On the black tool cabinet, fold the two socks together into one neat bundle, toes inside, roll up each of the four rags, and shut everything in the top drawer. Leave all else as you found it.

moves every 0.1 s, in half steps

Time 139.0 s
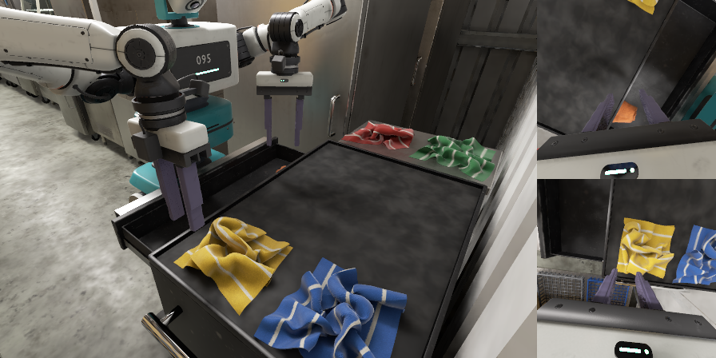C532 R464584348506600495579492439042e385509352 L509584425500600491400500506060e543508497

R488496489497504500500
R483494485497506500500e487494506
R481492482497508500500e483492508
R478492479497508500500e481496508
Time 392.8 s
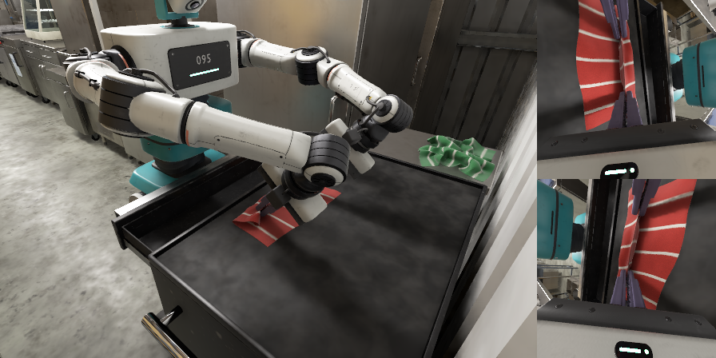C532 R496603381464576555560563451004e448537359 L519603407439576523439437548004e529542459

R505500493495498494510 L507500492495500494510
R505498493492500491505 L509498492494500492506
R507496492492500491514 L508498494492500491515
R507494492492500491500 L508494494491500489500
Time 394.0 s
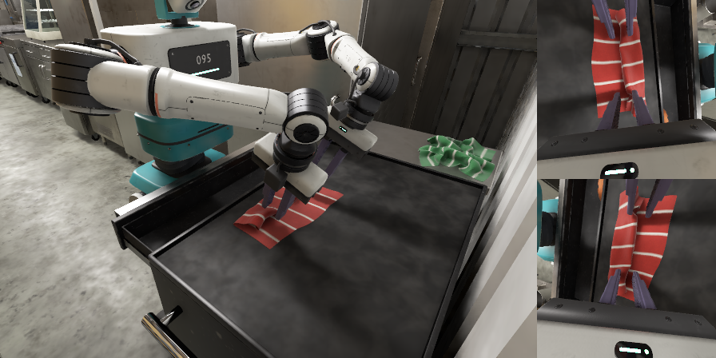C532 R502599376486592537573535441027e437526354 L525599402461592506426465558027e538527472

R503480497486500483503e467470491 L498478501485500484503
R500484500487500484500e465470492 L498482501487500484500
R495490504487500484503 L495490504487500484503
R488494507487500484500 L488494510487500484500
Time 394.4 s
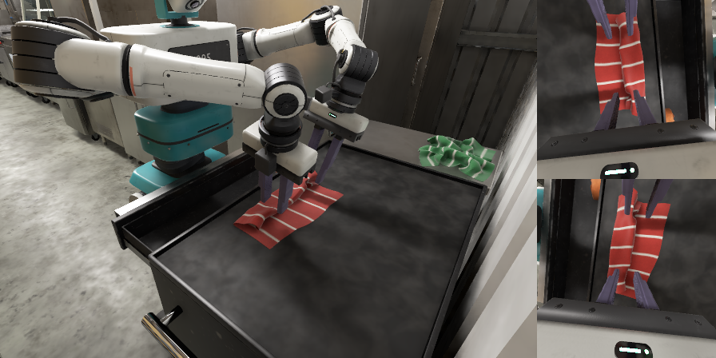C532 R502595376498596527577519439033e429520352 L524595402473596496423481561033e541519480

R481494515489500486503 L480494516489500486503
R472494523489500486500 L470494524489500486500
R467496526489500486500 L464498529489500486500
R469498525492500486500 L467498526490500488500
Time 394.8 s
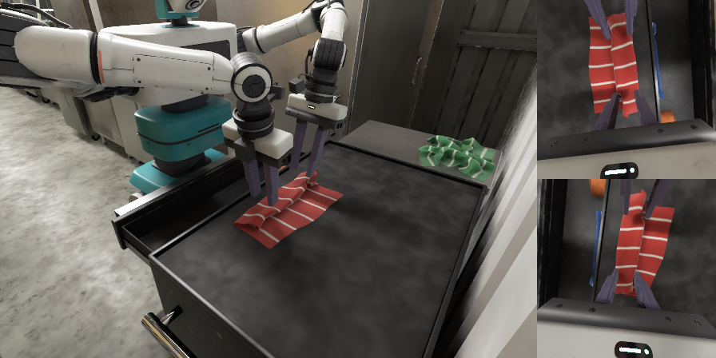C532 R496594380509598518578504438036e418516349 L518594407485598487422496562036e542512488

R475500520494500489500 L475498520492500491500
R488500510 L486500511
R497500503500500500503 L497502505500500500503
hold
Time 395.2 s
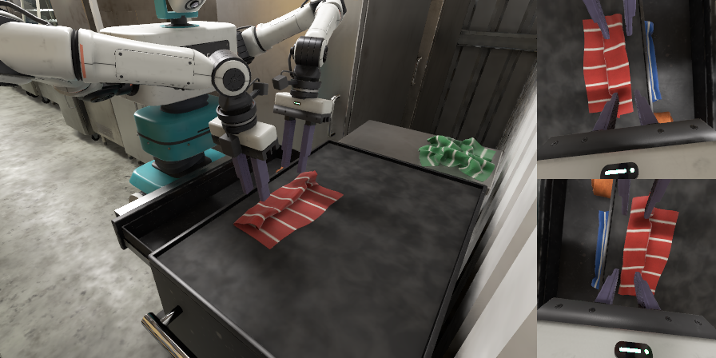C532 R493594383515598515578498437036e413515349 L515594410489598483422502562036e542509491

L500500500
hold
L499500498500500500503
L500500500
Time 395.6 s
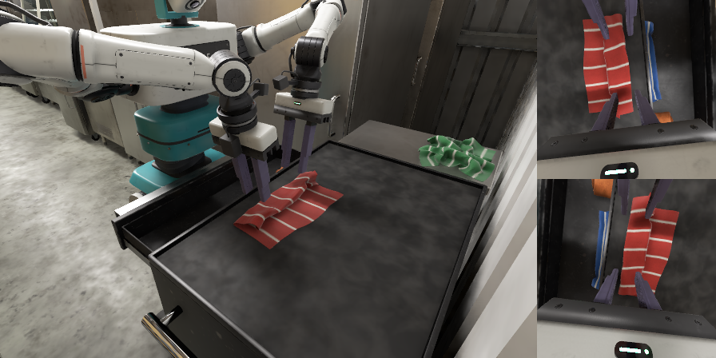C532 R493594383514598516578499438039e413515349 L515594410489598483421502562039e542509491

hold
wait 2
R499506498 L500506500e496496498
R496512498 L500514500500502500503
R495520497 L499520498
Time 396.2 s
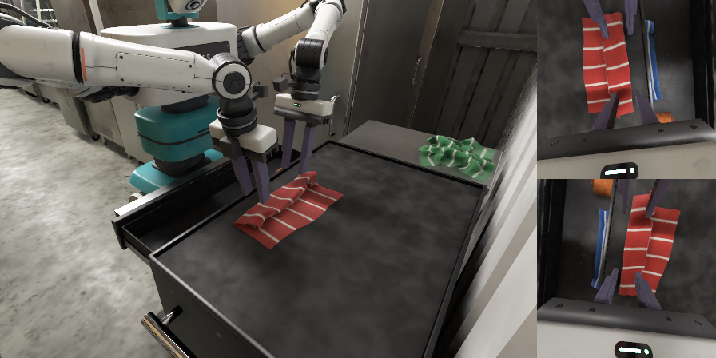C532 R492596383514598515578499438039e413516348 L515596410489598483422502562039e542508491

R493524495499500498504e497500500 L499526498500502500504
R495526497e499504498 L500528500
R497524497e500508497 L498528501499502498500
R499526498 L500528500
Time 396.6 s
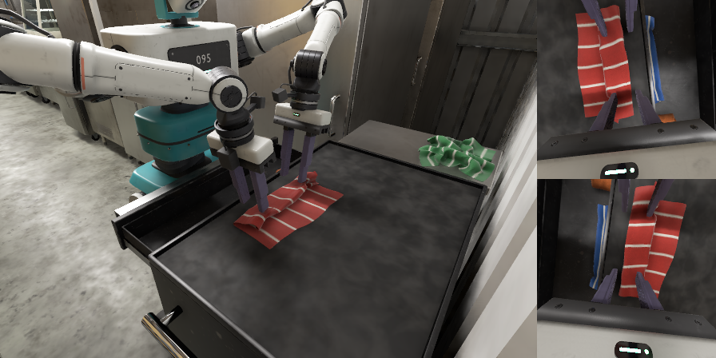C532 R491601382515598515578498438043e412517348 L514602410489598483423502564043e542511489

R499526498 L500526500
R500522500 L500522500
R500516500 L501520502
R500510500 L500512500
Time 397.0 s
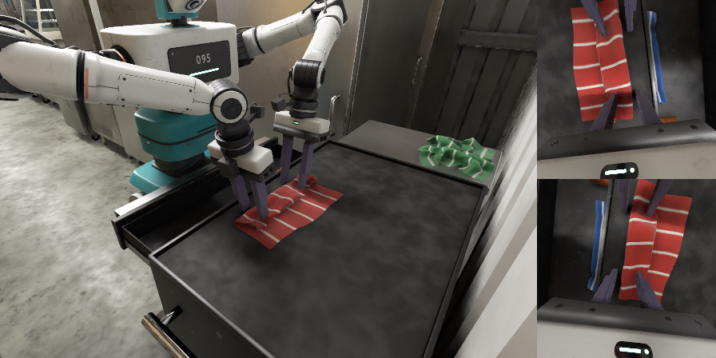C532 R491605382515598515578497438043e413519347 L514606410490598483423503564043e543513489

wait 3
R500506500
R500504500 L501506502
hold
R500502500501500502492 L501506502501500502492
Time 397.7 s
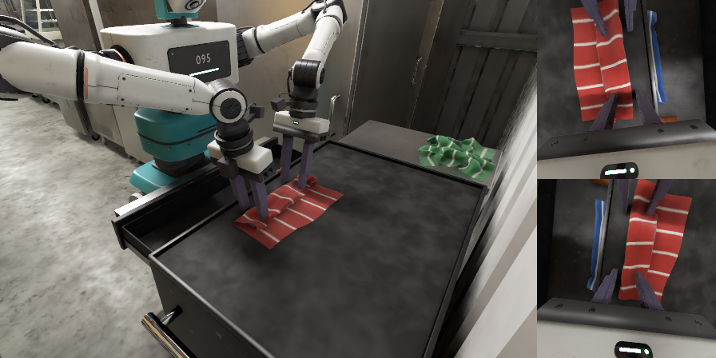C532 R491605382515598514578497438043e413519347 L514606410490598482423504564043e543513489

R503502497 L503504500
R506502495501500502484 L506504498501500502484
R508502494 L506506495
R506504495500500500492 L506504495501500502492
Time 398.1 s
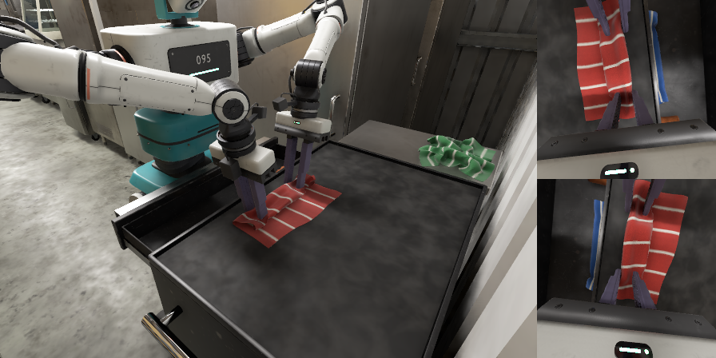C532 R492605381515598515578497438027e414519348 L515605410490598482423503564027e543513489

R506504495 L508504494
R507502492500500500491 L508506494501500502492
R507502492 L509506495
R507504492500500503494 L509506495502500499494
